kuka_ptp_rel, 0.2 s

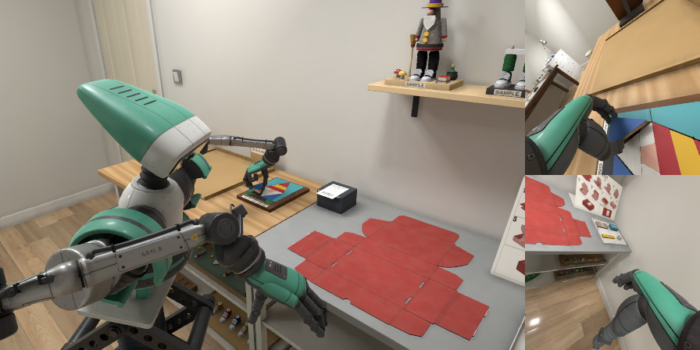R joints 47 117 -11 138 99 -61 44, 404 -290 226, 0 0 -100, 100 0 0, 96, tips 15 -12 123, 21 106 124, 4 106 125, -13 107 122, -28 104 102. L joints 78 101 -77 90 79 -115 153, 254 644 53, -3 0 -100, 97 -22 -3, 39, tips 15 -20 124, 24 -76 126, 6 -72 125, -11 -42 56, -22 -42 51. Torso joints 175. Base. Camera 424 -804 725, -9 92 -39, 100 8 -3

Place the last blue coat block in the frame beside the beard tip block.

R: PTP_REL {A1 -0.10, A2 -0.02, A3 0.10, A4 -0.01, A5 -0.02, A6 -0.02, A7 0.04}
L: PTP_REL {A1 0.00, A2 -0.32, A3 -0.19, A4 -0.81, A5 0.79, A6 0.12, A7 1.44}
L: GRIP(23.8)
